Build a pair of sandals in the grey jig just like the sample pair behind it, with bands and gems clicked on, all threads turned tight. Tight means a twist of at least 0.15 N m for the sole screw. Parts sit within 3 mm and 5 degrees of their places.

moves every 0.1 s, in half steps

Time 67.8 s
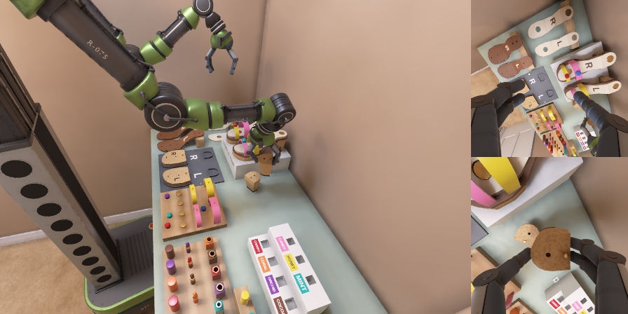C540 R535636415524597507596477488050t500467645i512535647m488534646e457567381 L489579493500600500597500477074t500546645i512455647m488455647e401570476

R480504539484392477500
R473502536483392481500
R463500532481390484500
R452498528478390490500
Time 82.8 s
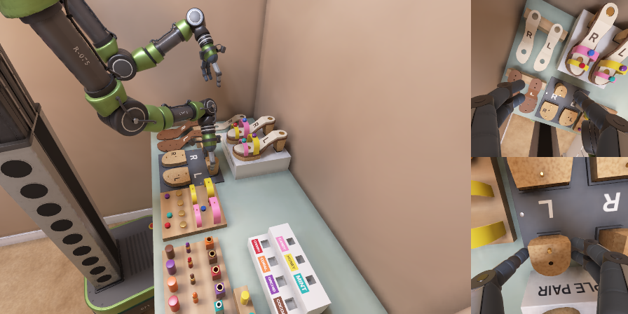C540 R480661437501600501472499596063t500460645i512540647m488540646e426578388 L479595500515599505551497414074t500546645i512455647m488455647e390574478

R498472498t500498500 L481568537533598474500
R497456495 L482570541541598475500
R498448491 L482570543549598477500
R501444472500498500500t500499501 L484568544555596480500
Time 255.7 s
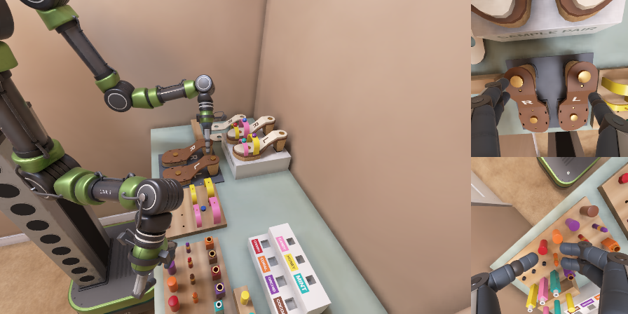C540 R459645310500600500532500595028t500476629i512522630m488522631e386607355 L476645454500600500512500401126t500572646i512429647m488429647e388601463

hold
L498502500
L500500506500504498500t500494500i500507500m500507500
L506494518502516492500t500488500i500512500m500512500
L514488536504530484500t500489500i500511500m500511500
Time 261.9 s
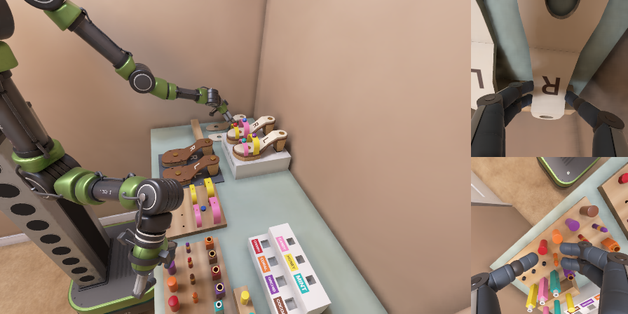C540 R459645310499600500532500595028t500476629i512522630m488522631e386607355 L503669543557581513478500598043t500530645i512471646m488469646e404589484

L498502500
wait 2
L498486500
L498472500
L498454498
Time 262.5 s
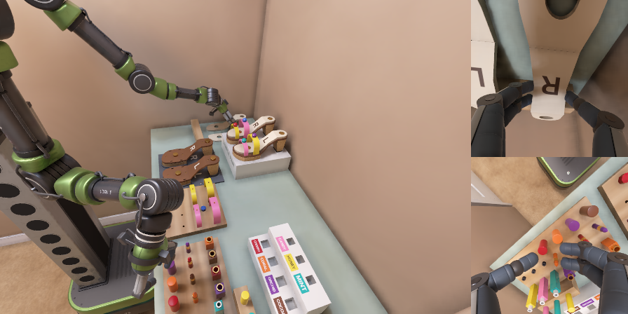C540 R459645310499600500532500595028t500476629i512522630m488522631e386607355 L503668543557582513478500598043t500530645i512471646m488469646e403590483

L494440494
L482424482
L468412466
L446418440
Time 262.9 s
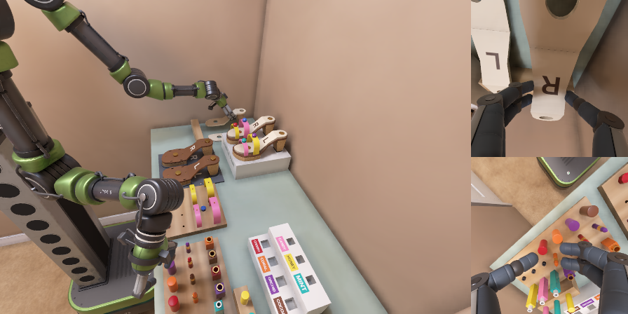C540 R459645310499600500532500595028t500476629i512522630m488522631e386607355 L501657541556582513478500598043t500530645i512471646m488469646e397595480

L428434420
L414458404
L407478398500498500500
L407492394
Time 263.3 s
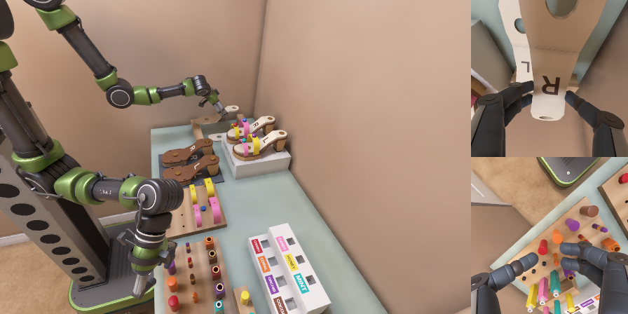C540 R459645310499600500532500595028t500476629i512522630m488522631e386607355 L489648527556582513478500598043t500530645i512471646m488469646e381603470

L407498392
L409502390
L413502386498500502500
L419502382498498502500
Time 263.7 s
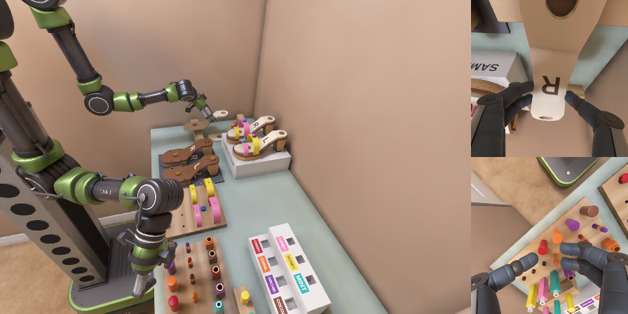C540 R459645310499600500532500595028t500476629i512522630m488522631e386607355 L474648510556582513477500597043t500530645i512471646m488469646e364606462

L427502380
L435502374498496502500
L445502372500496504500
L457504366498494504500
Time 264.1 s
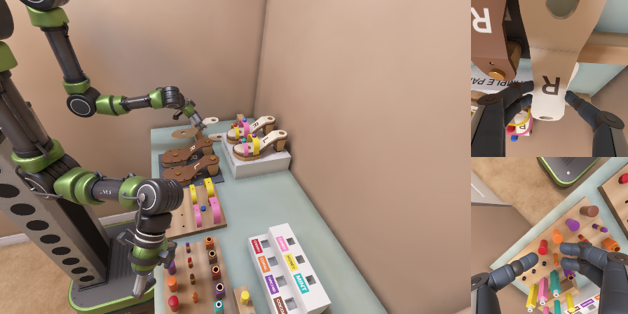C540 R459645310499600500532500595028t500476629i512522630m488522631e386607355 L463648490555582514475500597043t500530645i512471646m488469646e351607459

L467510366498494504500
L477524378498494504500
L481538398498496504500
L490544432
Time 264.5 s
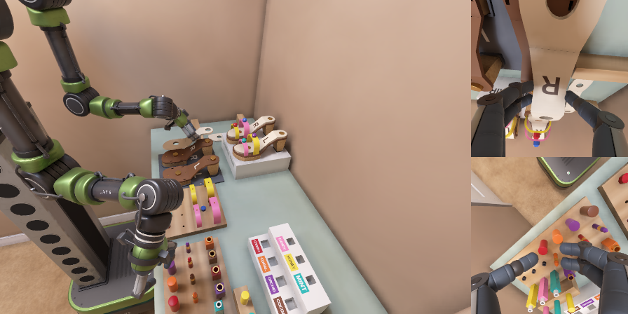C540 R459645310500600500532500595028t500476629i512522630m488522631e386607355 L459650470553583516472500596043t500530645i512471646m488469646e350607461

L494544462
L498530484
hold
hold
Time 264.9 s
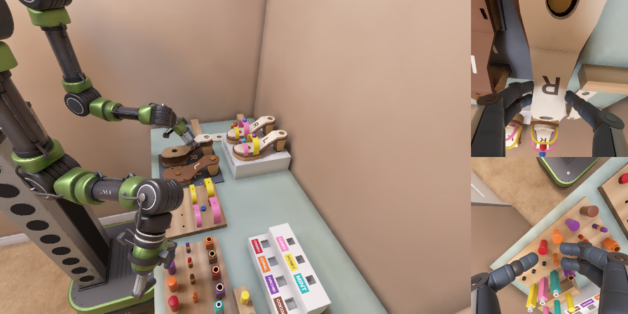C540 R459645310500600500532500595028t500476629i512522630m488522631e386607355 L458656465552584516471500596043t500530645i512471646m488469646e351607461

hold
L498502500
hold
hold
hold
L500502500
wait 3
L498512502
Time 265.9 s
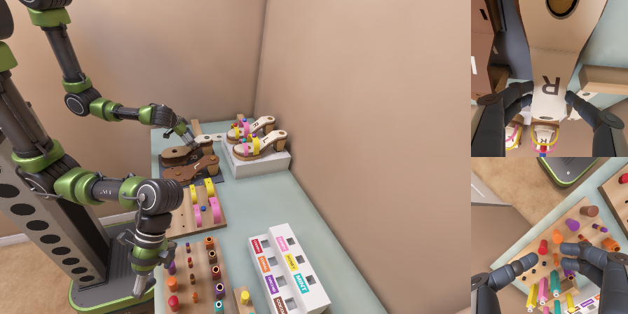C540 R459645310500600500532500595028t500476629i512522630m488522631e386607355 L458656465552584515471500596043t500530645i512471646m488469646e351607461

L498520504498498500500
L498526504
L498524502
hold
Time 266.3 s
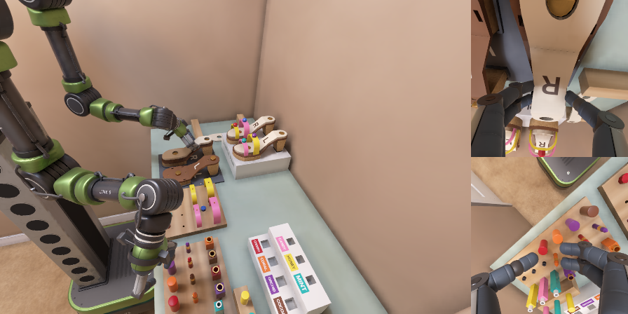C540 R459645310500600500532500595028t500476629i512522630m488522631e386607355 L458659465553584515471501596043t500531645i512471646m488469646e351607461

hold
L500510502
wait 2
L500502500500500500500
hold
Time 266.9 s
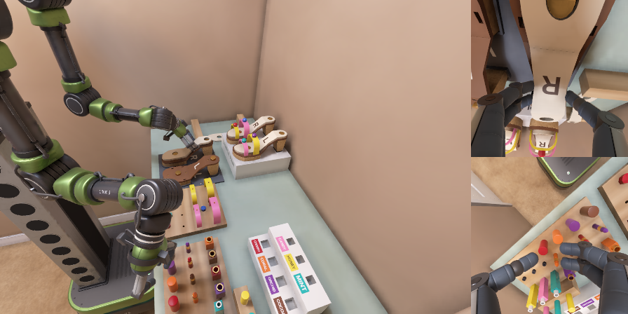C540 R459645310500600501532500595028t500476629i512522630m488522631e386607355 L458659465553584514471502596043t500531645i512471646m488470646e350607461

hold
hold
L500502500500500500500
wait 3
Lt500488497i500510498m500511498
Lt500496500i500503500m500503500
Lt500501500i500499500m500499500
Lt500502500i500498500m500498500
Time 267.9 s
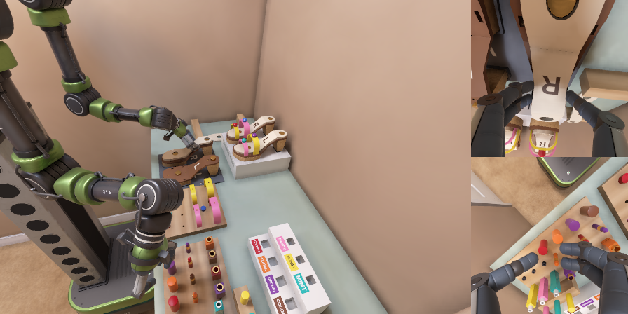C540 R459645310500600500532500595028t500476629i512522630m488522631e386607355 L458659465553583514471502596047t500533645i512469647m488467646e350607461

Lt500503500i500497500m500497500
Lt500504500i500495500m500496500
Lt500504500i500495500
hold
hold
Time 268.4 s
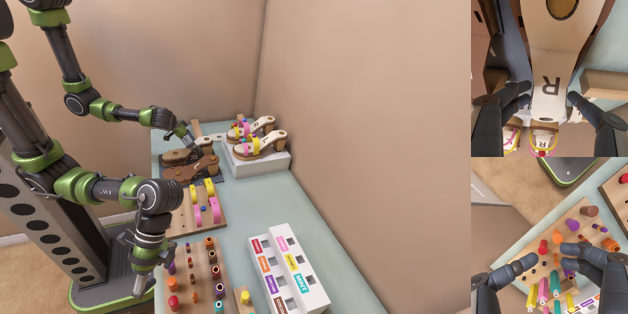C540 R459645310500600500532500595028t500476629i512522630m488522631e386607355 L458659465553584514471502596056t500537645i512464647m488464646e350607461

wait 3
Lt500502500i500498500m500498500
hold
hold
L498502498502500496500
L498502496504500492500
L498500494506500490500
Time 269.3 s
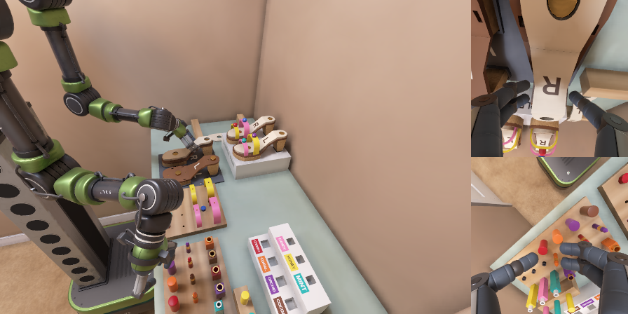C540 R459645310500600500532500595028t500476629i512522630m488522631e386607355 L458659465555582515471502596060t500539645i512462647m488462646e350607461

L500498496504500490500
L500498496
hold
hold
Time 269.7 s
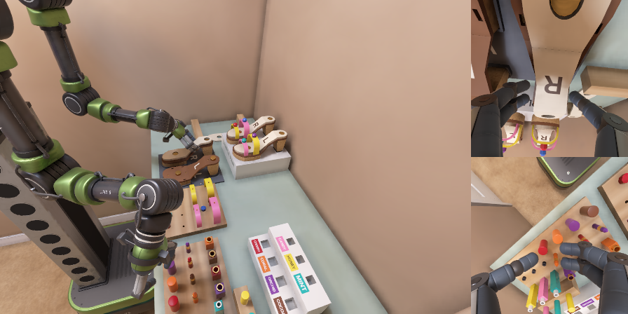C540 R459645310500600500532500595028t500476629i512522630m488522631e386607355 L458658465558580516471501596060t500539645i512462647m488462646e348607461

Lt500495500i500505500m500505500
Lt500488500i500512500m500512500
Lt500488500i500512500
Lt500499500i500501500m500501500
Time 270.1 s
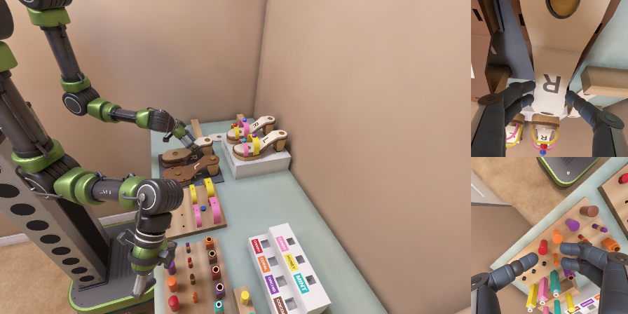C540 R459645310500600500532500595028t500476629i512522630m488522631e386607355 L458658465558580516471501596045t500532646i512471647m488469647e348607461

Lt500495498i500501499m500503499
Lt500487496i500507497m500509498
Lt500484495i500511497m500512497
hold
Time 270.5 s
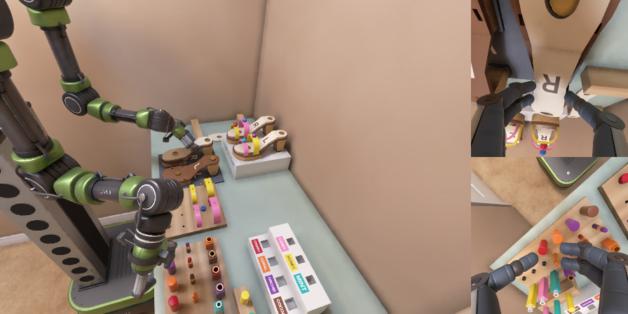C540 R459645310500600500532500595028t500476629i512522630m488522631e386607355 L458658465558580516471501596042t500530644i512472646m488470646e348607461

Lt500483496i500513497m500515497
Lt500485497i500511498m500512498
Lt500485497m500513498
Lt500484496i500510498m500513497
hold
L502502502
L500492502500498504500
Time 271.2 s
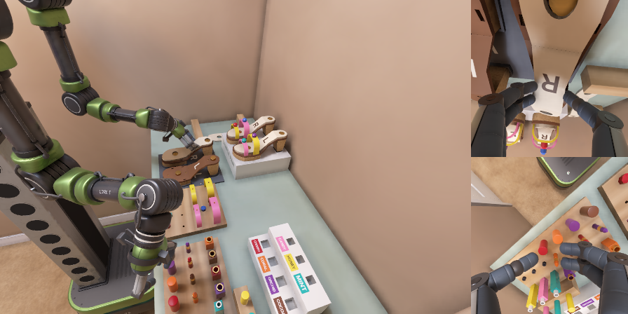C540 R459645310500600500532500595028t500476629i512522630m488522631e386607355 L458658464558580516472502596039t500529644i512474645m488472646e348607461

L502488504500498510500
L502488506500498514500
L500492506500498514500
Li500513497m500514496
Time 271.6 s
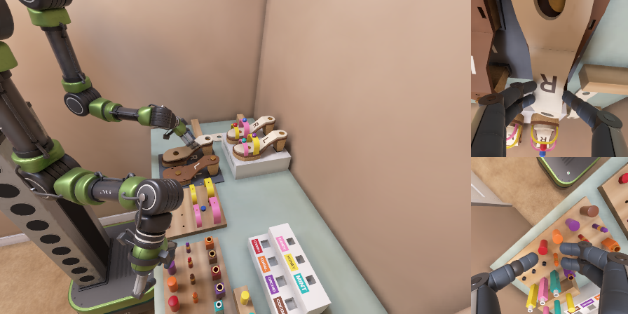C540 R459645310499600500532500595028t500476629i512522630m488522631e386607355 L459656465553583516471500596038t500527644i512473646m488471646e351607461

L498500502
hold
hold
L498502502498502498500
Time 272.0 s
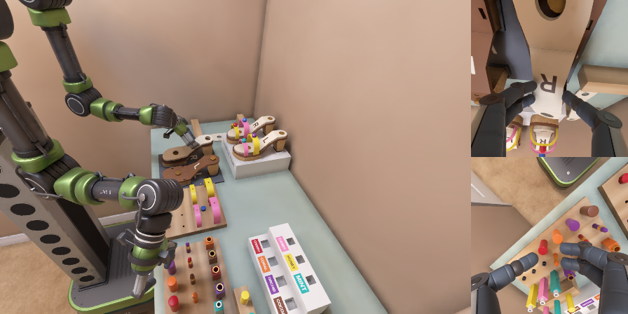C540 R459645310500600500532500595028t500476629i512522630m488522631e386607355 L458656465551584516471499596038t500527644i512473647m488471646e351607460

L498500502494504498500
L496498506488508494500
L494498508484512492500
L492502510478516488500
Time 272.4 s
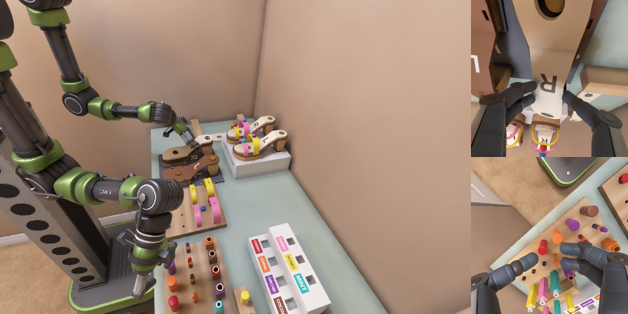C540 R459645310500600500532500595028t500476629i512522630m488522631e386607355 L458656466554583508475506597038t500527644i512473647m488471646e348607461

L492504510476518488500
L492506508480516488500
L494504504484512490500
L496502502490508494500
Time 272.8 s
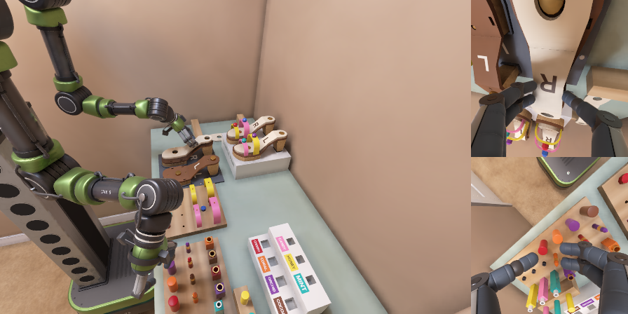C540 R459645310500600500532500595028t500476629i512522630m488522631e386607355 L457656467560580494484518597038t500527644i512473647m488471646e342606461

L498502502494504496500
L498502502
hold
hold
L500508498500500502500
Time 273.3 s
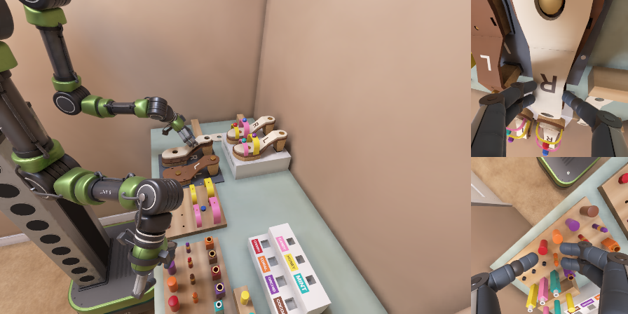C540 R459645310500600500532500595028t500476629i512522630m488522631e386607355 L457656467560579492486520597038t500527644i512473647m488471646e340606461

L500514498
L500516498500498502500
L500514498
L500510498
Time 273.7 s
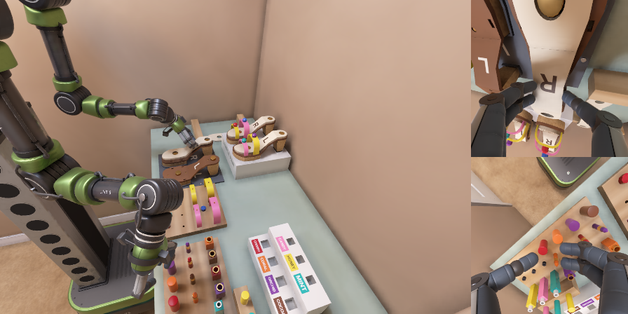C540 R459645310500600500532500595028t500476629i512522630m488522631e386607355 L457658467560580493485520597038t500527644i512473647m488471646e341606461

L498508500500500502500
hold
hold
hold
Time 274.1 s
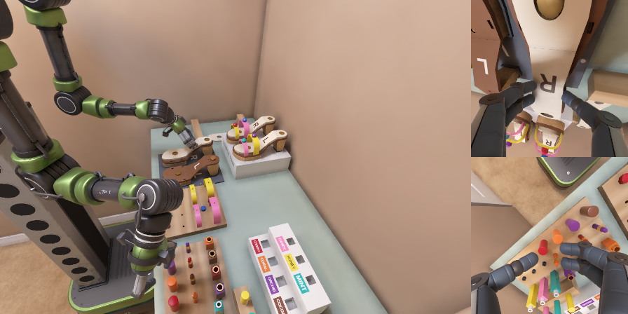C540 R459645310500600500532500595028t500476629i512522630m488522631e386607355 L457658467559580493485520597037t500526644i512473647m488471646e341606461

L500502500500500500500
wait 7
Li500512496m500513497
Lt500494499i500506499m500506499
Lt500501500i500499500m500499500
Lt500502500i500498500m500498500
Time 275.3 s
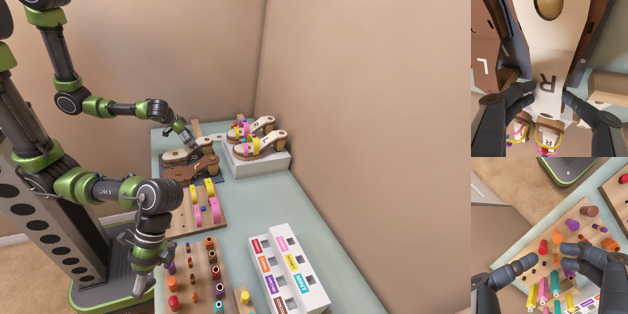C540 R459645310500600500532500595028t500476629i512522630m488522631e386607355 L457658467559580493485520597039t500527644i512471647m488470647e341606461

Lt500503500i500497500m500497500
Lt500504500i500496500m500496500
Lt500507501i500494500m500496500
Lt500509502
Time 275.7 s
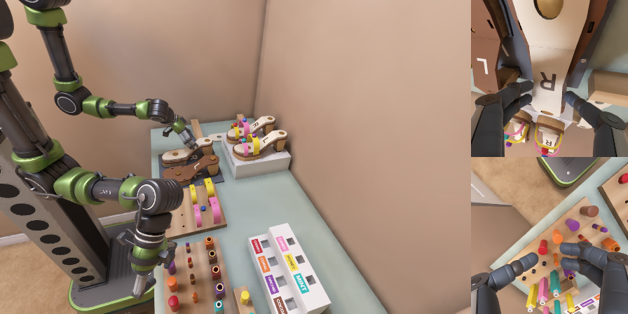C540 R459645310500600500532500595028t500476629i512522630m488522631e386607355 L457658467559580493485520597049t500532644i512467647m488466647e341606461

Lt500506501
hold
hold
hold
L488490502t500501501i500499500m500498500
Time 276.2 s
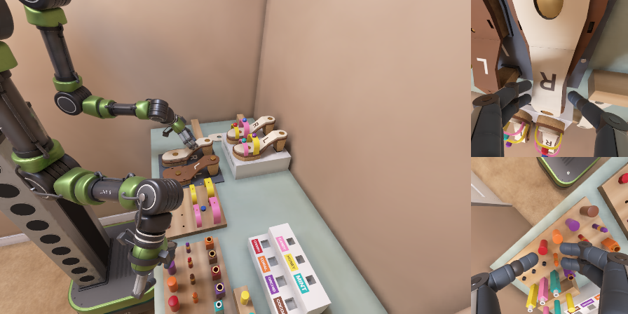C540 R459645310500600500532500595028t500476629i512522630m488522631e386607355 L457658467559580493485520597055t500537645i512465647m488465647e341606461

L480480504498496500500
L474478508488484502500m500499500
L476480514478466502500t500504500i500495500m500496500
L478488522464444504500t500505500m500495500
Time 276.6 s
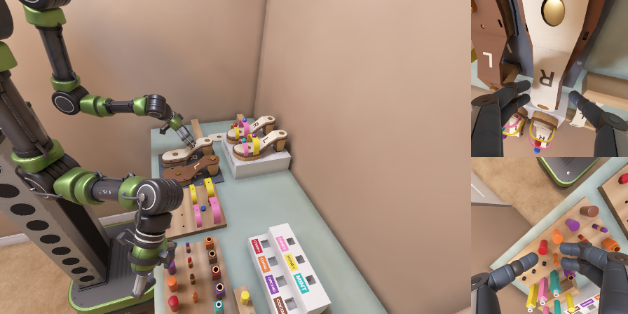C540 R459645310500600500532500595028t500476629i512522630m488522631e386607355 L454655468559580494474526593060t500539646i512462647m488462647e339606461

L478492528454428506500
L480496534446416506500i500498500
L480498536442410506500
L484502538440408504500
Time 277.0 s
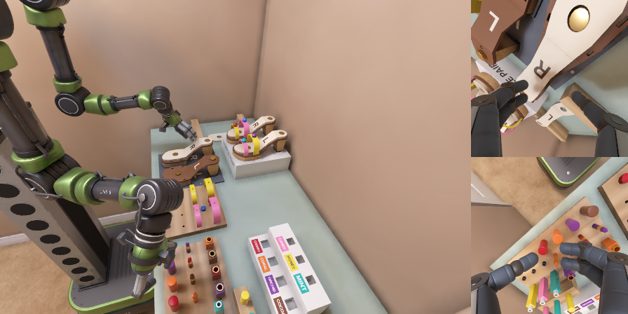C540 R459645310500600500532500595028t500476629i512522630m488522631e386607355 L450654474559581497437548561066t500542646i512460647m488459646e342606459

L492502540440406504500
L504502542440408502500
L516502546440408502500
L530500552442408500500
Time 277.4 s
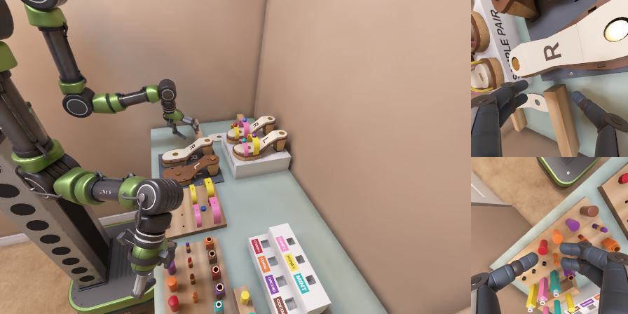C540 R459645310500600500532500595028t500476629i512522630m488522631e386607355 L451654480559581501419559504066t500542646i512460647m488459646e349607458

L542500556442406500500
L558502562442406498500
L574502566440406498500
L594502570442408496500
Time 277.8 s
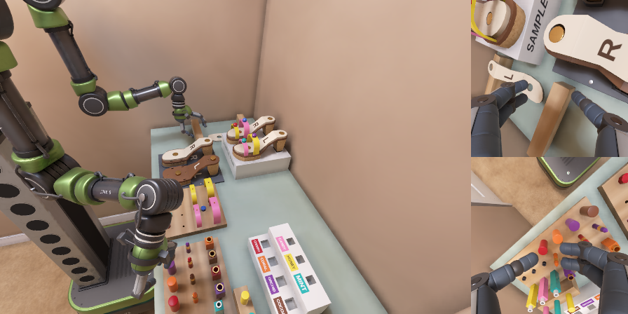C540 R459645310500600500532500595028t500476629i512522630m488522631e386607355 L461654490558581505433551446066t500542646i512460647m488459646e360607462

L608500573442408494500
L616500575444410494500
L620500577446412492500
L622502575446414492500
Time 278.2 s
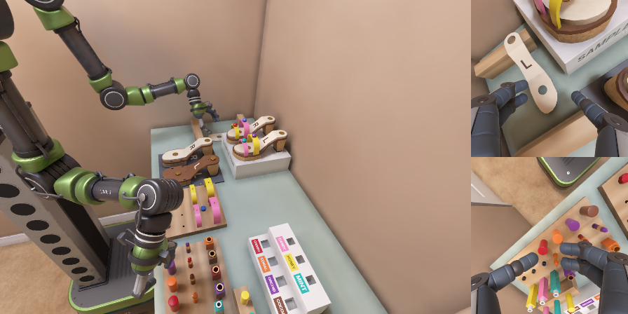C540 R459645310500600500532500595028t500476629i512522630m488522631e386607355 L480654502557582508472529409066t500542646i512460647m488459646e376604471

L622508573448416490500
L612518567454422490500
L598526559460432490500
L572532542474454494500
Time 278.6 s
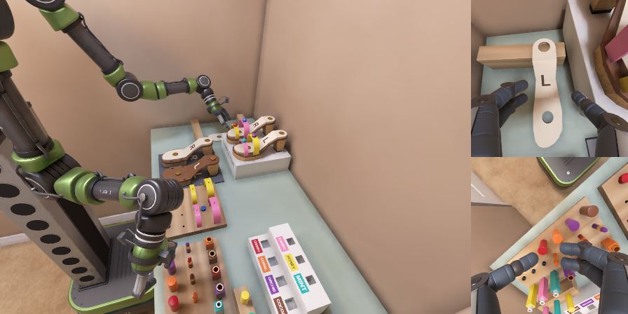C540 R459645310500600500532500595028t500476629i512522630m488522631e386607355 L498657513556582511514504401066t500542646i512460647m488459646e390598480

L546532526484472496500
L522524510
L508514502
hold
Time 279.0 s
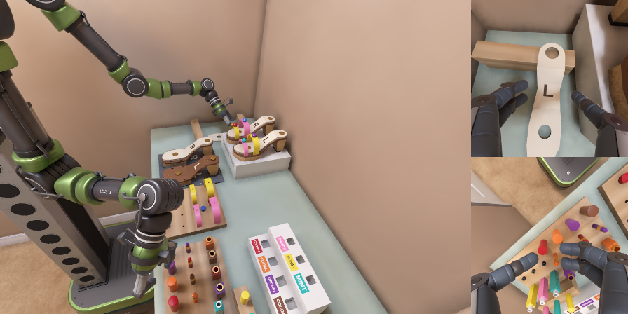C540 R459645310499600500532500595028t500476629i512522630m488522631e386607355 L503660515556582512522499402066t500542646i512460647m488459646e395595483

hold
hold
L506514502502500498500
L516526504
L526540508
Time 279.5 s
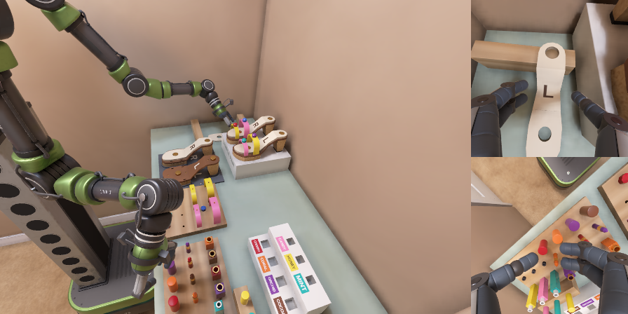C540 R459645310500600500532500595028t500476629i512522630m488522631e386607355 L503662516557581512522500402066t500542646i512460647m488459646e396594484

L532546508502500500500
L528542508
L520532504
L510518502
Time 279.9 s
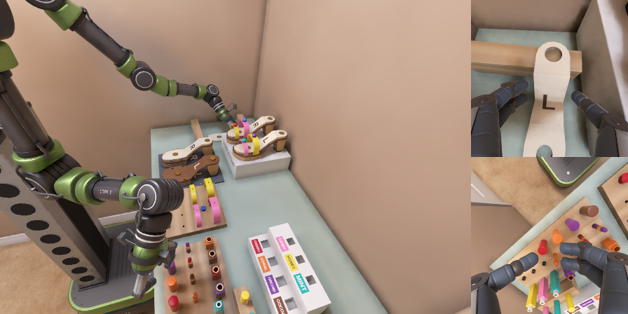C540 R459645310499600500532500595028t500476629i512522630m488522631e386607355 L508668517557581513522500402066t500542646i512460647m488459646e405588488

L502510500
hold
Lt500496500i500504500m500504500
Lt500488500i500512500m500512500
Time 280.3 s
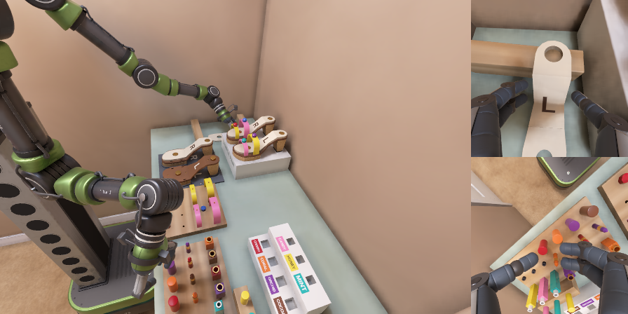C540 R459645310499600500532500595028t500476629i512522630m488522631e386607355 L509670517557581513522500402065t500542646i512460647m488460646e406586489

Li500512500m500512500
Lt500488500i500512500m500512500
Lt500497499i500502499m500502500
Lt500491497i500507498m500504499
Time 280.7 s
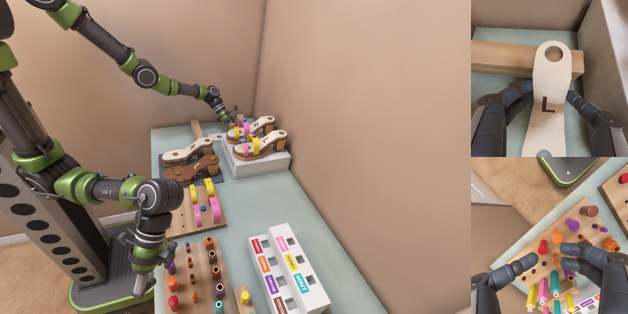C540 R459645310499600500532500595028t500476629i512522630m488522631e386607355 L509670517557581513522500402046t500532646i512469647m488470647e406586489

Lt500484495i500513496m500510497
Lt500482494i500515496m500513496
Lt500481495i500517496m500514497
Lt500482495m500514497
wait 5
L498498498
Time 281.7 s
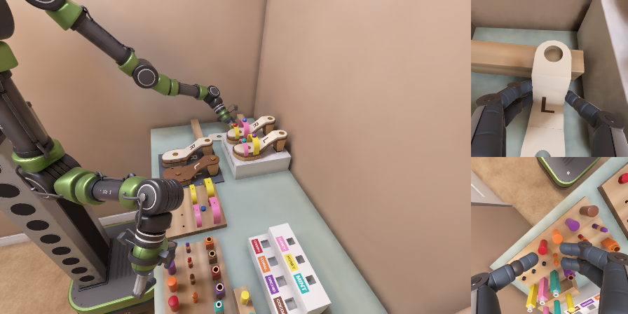C540 R459645310499600500532500595028t500476629i512522630m488522631e386607355 L509670517557581513522500402044t500530645i512469647m488470646e406586489

hold
hold
L498500500
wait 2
L498486500
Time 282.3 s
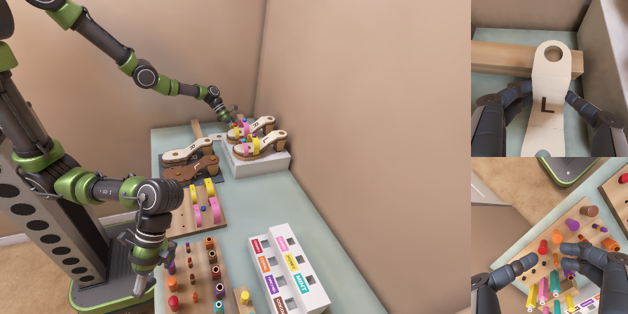C540 R459645310499600500532500595028t500476629i512522630m488522631e386607355 L509669517557581513522500402044t500530645i512469647m488471646e406586489

L498472500
L498452498
L496434498
L492410492
